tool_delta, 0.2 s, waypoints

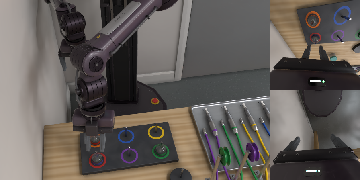R -206 906 941, 0 100 0, 100 0 -5, 110. L -115 858 558, -1 97 -26, 100 0 -5, 30. Camera 947, 0 74 67, 100 0 0

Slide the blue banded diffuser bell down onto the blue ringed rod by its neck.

R500500500500500500500 L500500500
